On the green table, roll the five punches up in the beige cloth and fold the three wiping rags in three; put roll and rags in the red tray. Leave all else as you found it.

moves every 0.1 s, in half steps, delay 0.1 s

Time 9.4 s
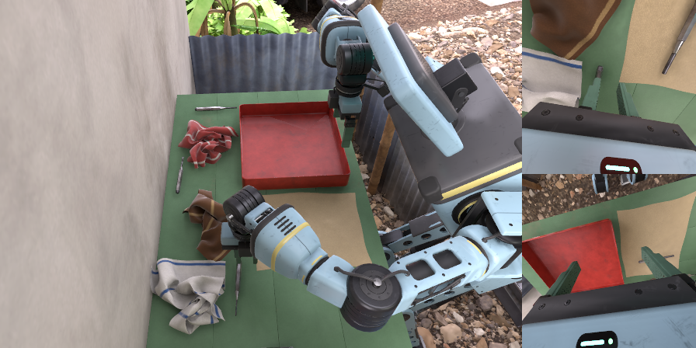C548 R551696468501600501505501400110e550656543 L486738390500600501600500499030e547687343

L481500475
hold
hold
hold
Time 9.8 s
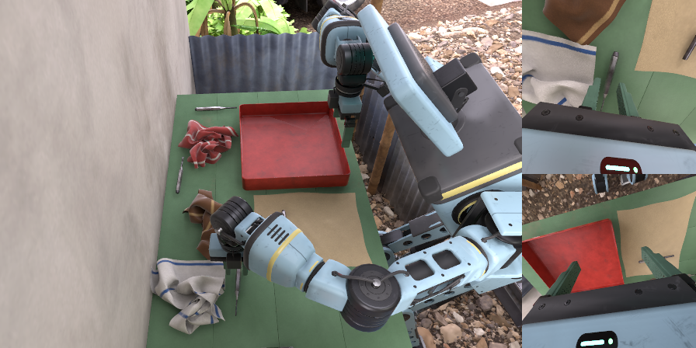C548 R551696468501600501505501400110e550656543 L482738386500600500600500498030e546687344

L500510500
L500520500
L500528500
L500532502500500500497e502506498
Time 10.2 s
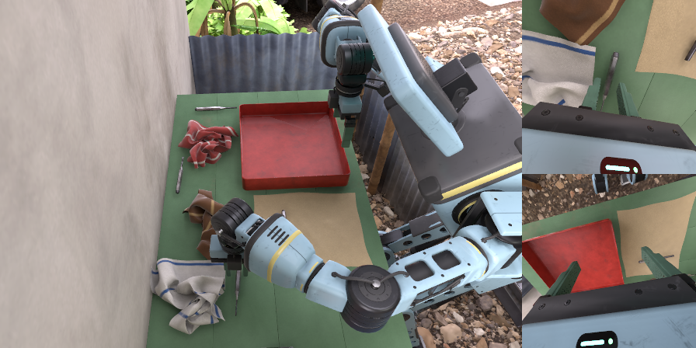C548 R551696468501600501505501400110e550656543 L482741386500600500600500498030e546689343

L502532502e500506500
L500522502e500508500
L500514500e500508500
hold
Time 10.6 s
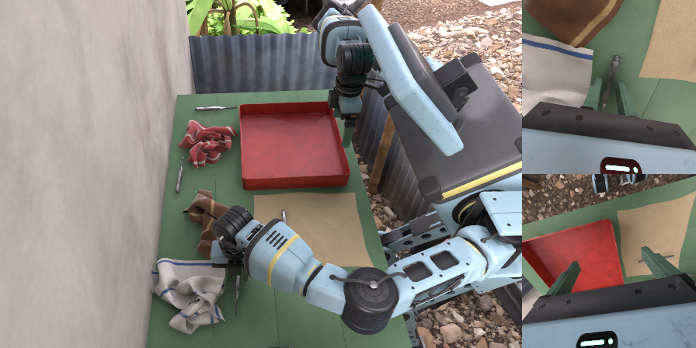C548 R551696468501600501505501400110e550656543 L483747386500600500600500498027e546691343

hold
hold
L500500500502500500473
hold
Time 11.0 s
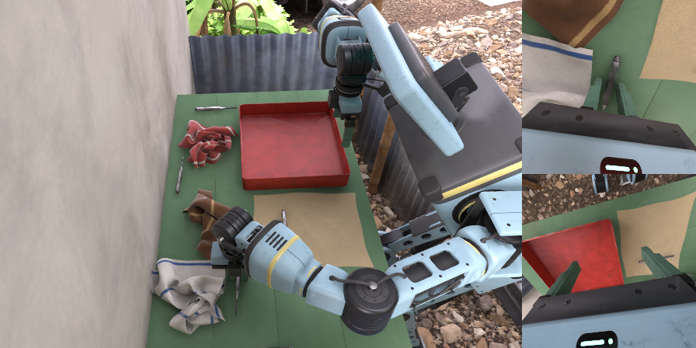C548 R551696468501600501505501400110e550656543 L483747386500600500600500498027e546691343

hold
hold
hold
hold
L504482504
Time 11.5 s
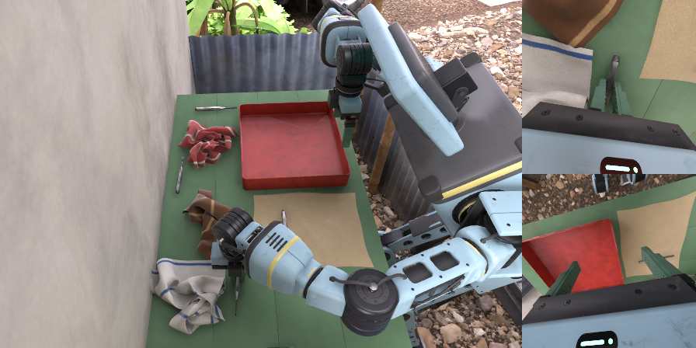C548 R551696468501600501505501400110e550656543 L483747386500600500600500498012e547691343

L508464506
L510460508
L513466513
L523480521
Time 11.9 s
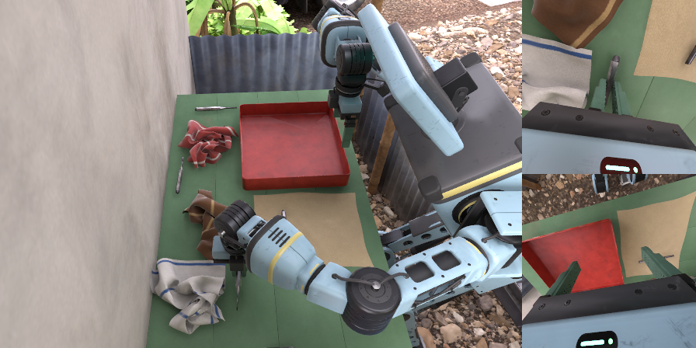C548 R551696468501600501505501400110e550656543 L484741388500600500600500498012e547687343

L535492532
L548498546500498500500
L557500561500496500500e498492504
L567500569500496500500
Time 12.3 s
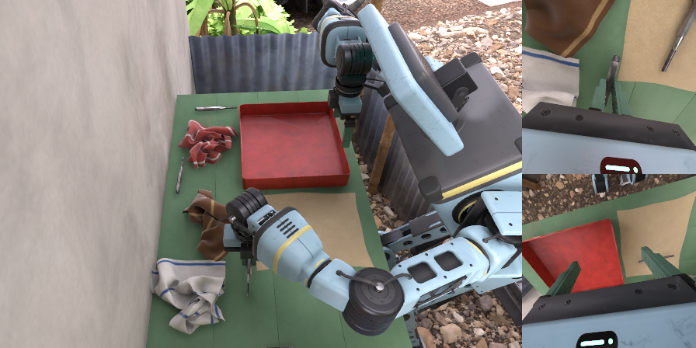C548 R551696468501600501505501400110e550656543 L493739396500600500600500499012e547686342

L573500575500496498500
L572500577500496498500
L571502575500496498500
L565500569500496500500e489490530
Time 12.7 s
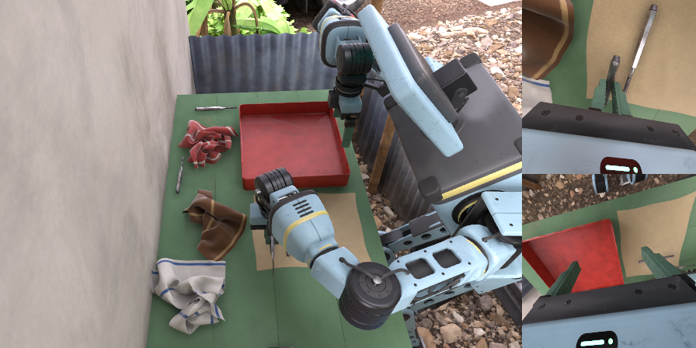C548 R551696468501600501505501400110e550656543 L508739413500600500600500503012e545686346

L557500561500496500500
L544500548
L528502533
L515508521
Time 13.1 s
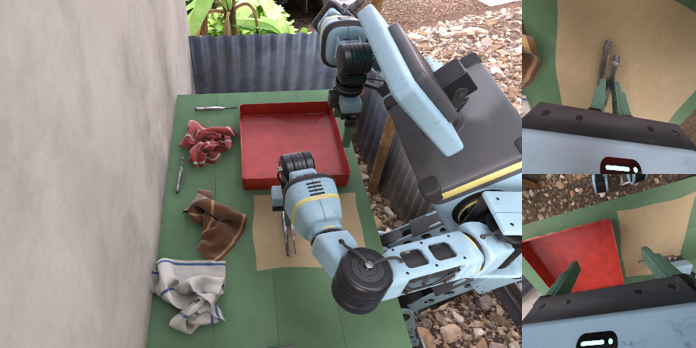C548 R551696468501600501505501400110e550656543 L519739425499600500600501505012e543685352

L507514512
L504520506
L502524504
L502524504500498500500
